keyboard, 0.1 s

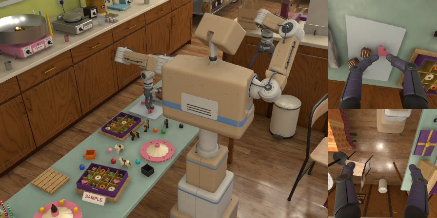R 525 871 1787, 0 100 0, -85 0 52, 126, tips 0 -74 146, 0 74 147. L -129 1239 1992, 0 100 0, -30 0 -96, 16, tips 0 17 146, 0 -16 147. Base. Camera 1298, -1 54 84, 100 3 0

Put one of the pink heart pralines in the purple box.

L> f5 z2 thumb 0 2 0 index 0 -2 0
